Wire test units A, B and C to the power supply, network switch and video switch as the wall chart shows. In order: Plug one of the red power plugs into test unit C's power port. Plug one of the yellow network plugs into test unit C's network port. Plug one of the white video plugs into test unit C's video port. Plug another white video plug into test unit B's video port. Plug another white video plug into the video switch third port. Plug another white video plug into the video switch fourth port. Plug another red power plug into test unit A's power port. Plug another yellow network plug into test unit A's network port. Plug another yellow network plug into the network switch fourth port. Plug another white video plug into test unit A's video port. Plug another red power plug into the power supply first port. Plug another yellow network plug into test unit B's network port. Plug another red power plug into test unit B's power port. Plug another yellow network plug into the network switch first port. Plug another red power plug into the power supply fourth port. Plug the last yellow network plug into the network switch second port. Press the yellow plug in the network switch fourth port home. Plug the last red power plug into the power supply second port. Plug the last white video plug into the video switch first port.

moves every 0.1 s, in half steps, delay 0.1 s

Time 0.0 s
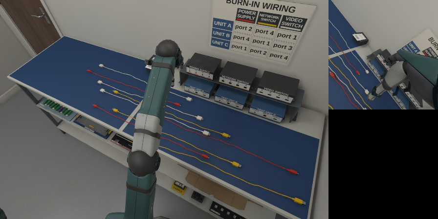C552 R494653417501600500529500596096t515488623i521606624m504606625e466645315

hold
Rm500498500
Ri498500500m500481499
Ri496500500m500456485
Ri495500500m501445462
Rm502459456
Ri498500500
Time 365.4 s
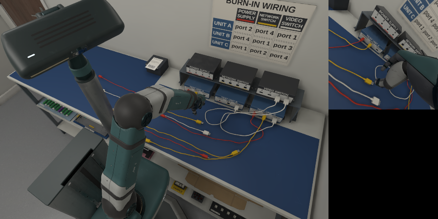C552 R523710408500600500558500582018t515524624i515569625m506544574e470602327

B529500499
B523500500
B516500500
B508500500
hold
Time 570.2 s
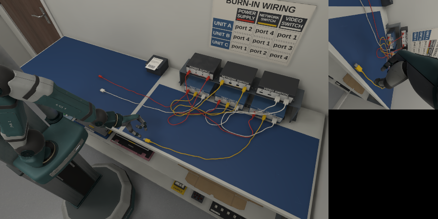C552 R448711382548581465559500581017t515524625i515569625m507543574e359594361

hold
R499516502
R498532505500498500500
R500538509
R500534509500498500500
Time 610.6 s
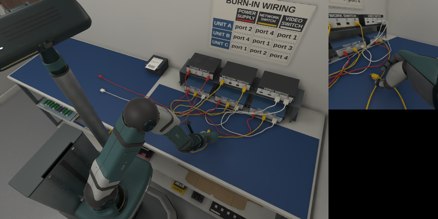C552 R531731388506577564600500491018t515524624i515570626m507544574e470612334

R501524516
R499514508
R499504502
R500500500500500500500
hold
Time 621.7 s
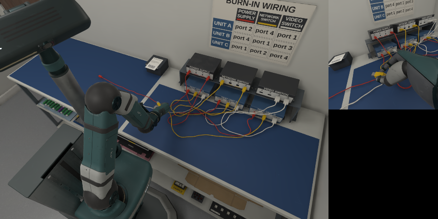C552 R471713426475561575595501531004t515533625i516559626m506544565e443604343

R627466487499526502500t501515496i502485495
R626466483501526503500t502516495i502484494
R625466476501524503500t502518494i503482493
R624468469499524502500t502519493i503480492
R623468461499524502500
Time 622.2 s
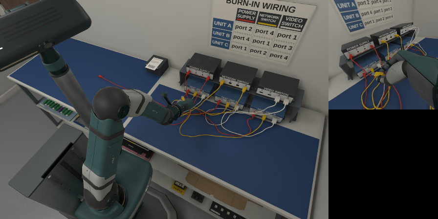C552 R505704424491560579600504509004t515533625i517558626m506545563e450602336

R622470459499524502500
R620470458499522502500
R616472458500520500500
R594476463500516500500
R570484472500512500500
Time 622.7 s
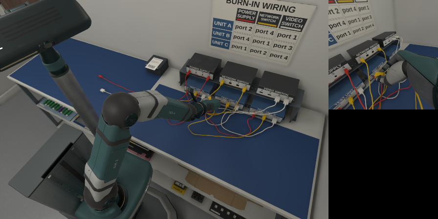C552 R537695414505561579599506489004t515533625i516558626m506545563e458603332

R539492482500508500500
R515498491t501514496i502486495
Rt501510498i502490497
hold
hold
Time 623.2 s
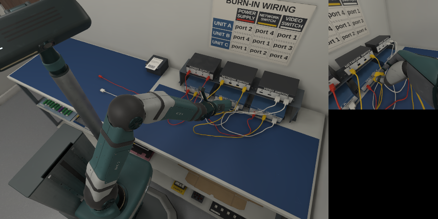C552 R546693410510561579598506483004t515533625i516558626m506545563e460604331

hold
hold
hold
hold
R501500498 B497500500
B488500499
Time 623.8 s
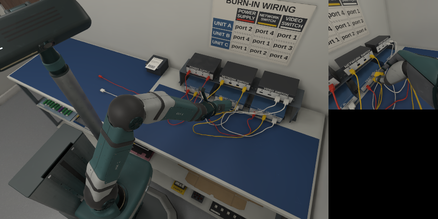C552 R547693410510561579598506483005t515533625i516559626m506545563e461604331

B475500496
B462500493
B452500491
B444501489
B439501488
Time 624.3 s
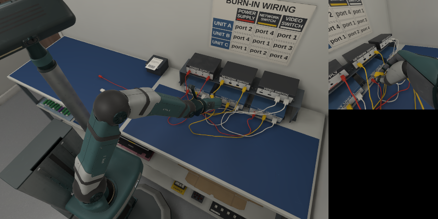C552 R534693416511561579598506482004t515533625i516559626m506545563e447604337

B438501490
B441501491
B445501491
B453500493
B463500495
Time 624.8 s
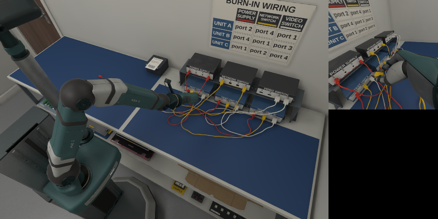C552 R508693426515561578597506477005t515533625i516559626m506545563e415604353

B475500496
B489500497
hold
hold
hold
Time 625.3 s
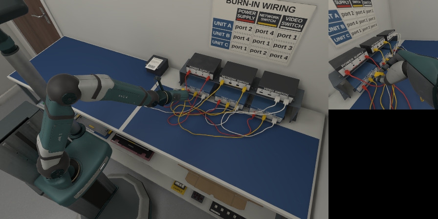C552 R501693429515561578597506476005t515533625i516559626m506545563e410604356

hold
Rt502511497
hold
hold
R529502500500504500500
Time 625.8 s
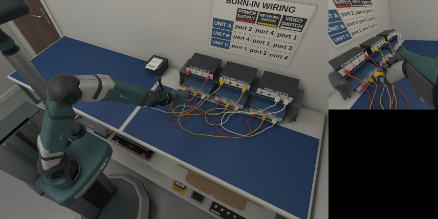C552 R501693429515561578597506476004t516533625i516559626m506545563e410604356

R564504500501506503500
R594506501501510503500
R612506500501512503500i501489496
R622506496501512503500t502513496i502487496
R625506495501512503500t502515495i502486495
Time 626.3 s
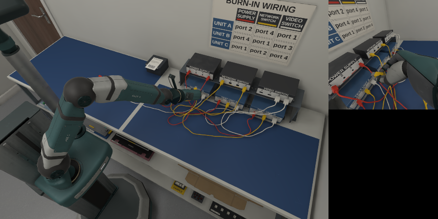C552 R520694430519561577595508470004t516533625i516559626m506545563e420612359

R625506495501512503500t502517494i503484494
R622506496501510503500t502518494i503482493
R611508502502508501500t502519493i503480492
R594510510502506501500
R562512519
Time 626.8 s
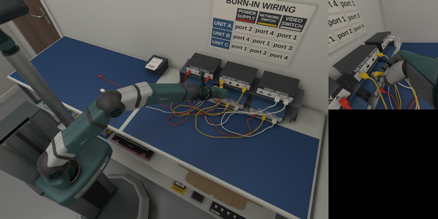C552 R553697431524561576592512462004t517533625i518558626m506545563e438635363

R532512526503500499500
R511506518
R505502504501500498500
Rt501514496i501486495
R501498498501500498500t501509498i500490497
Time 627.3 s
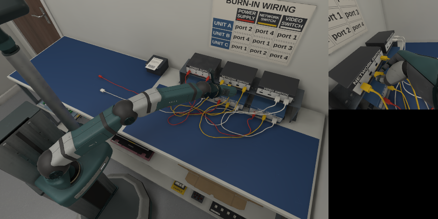C552 R562699436524560576591512461004t517533625i517558626m506545563e444650366

hold
Rt501510497
hold
R498502504499498497500
R499502506
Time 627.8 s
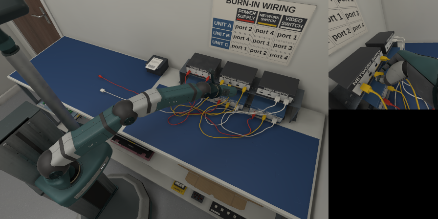C552 R562699436524560576591512461004t517533625i516559626m506545563e444650366

R501500507
R502498505
R503500503
R503500503
R503500503501500498500
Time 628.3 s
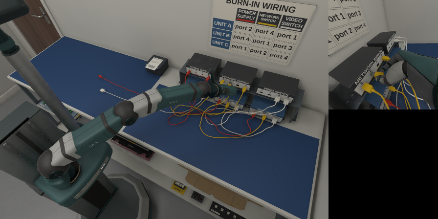C552 R562699437524560576592511462004t517533625i516559626m506545563e444652367

R503500503
hold
R501500503t500512497i502488496
Rt500514496i502486495
Rt501515495i503484494
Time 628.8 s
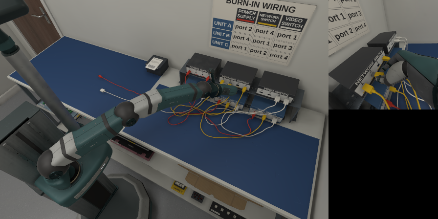C552 R563699438525560576592510462004t516533625i516559626m506545563e444653367

Rt501517495i503483494
Rt502521493i504480492
R500500504t503530488i505472487
R501500507500498500500t503530487i504471485
R500498509i503470485
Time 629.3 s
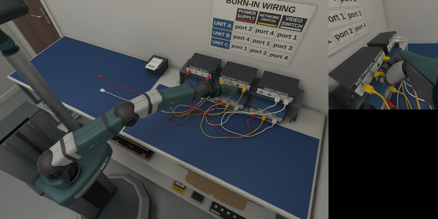C552 R563699438525560576592510462003t515534625i519558626m506545563e445653367

R498500510t505529487
R495502511
R492502514500498500500
R491500516
R491502516
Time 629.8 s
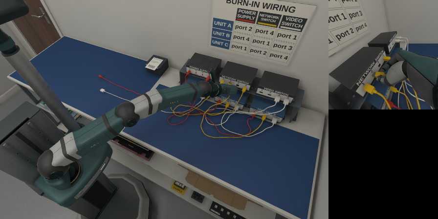C552 R563699439524560577592510463003t514535624i516559626m506545563e445654367

R493504516
R495502520
hold
hold
Rt506528488
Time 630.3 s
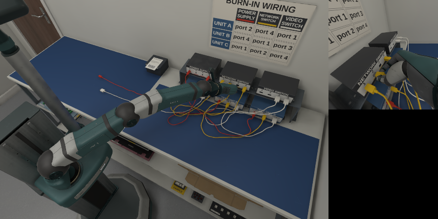C552 R563699439524560577592510463002t514535624i516559626m506545563e445655368

R493504515
R493504515
Rt505523491i505475489
R496502509t502509497i502490497
R498500504t500499500i500501500
R498500504t500497500i500503500
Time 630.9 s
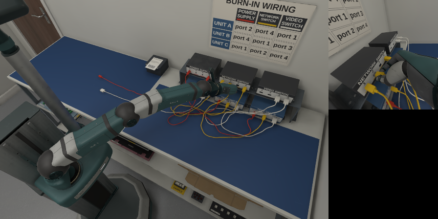C552 R563699439524560577592510463003t515534624i515559626m506545563e445655368

Rt500496500i499505500
R498500499505504504500t500494500i499506499m500501503
R499500493508508510500t500497500m500499507
R496502485511512514500i500501499m500499504
R494504480513514515500m500499506
